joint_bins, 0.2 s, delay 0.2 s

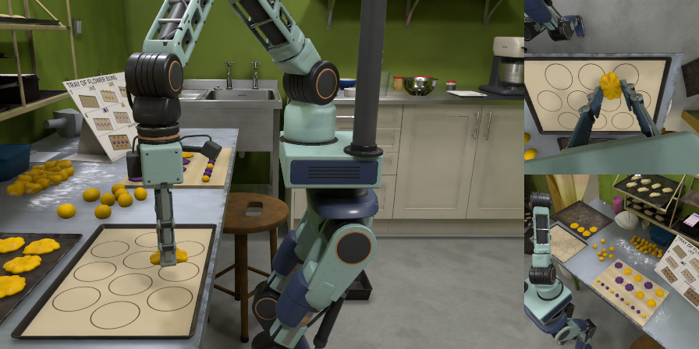R joints -39 43 28 91 -23 52 60, 316 459 78, -1 0 -100, -26 97 0, 41. Torso joints 380. Base. Camera 168 1157 419, -1 -96 -29, -100 1 1

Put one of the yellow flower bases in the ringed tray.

125 133 126 125 127 126 130 76 128 128 128 128
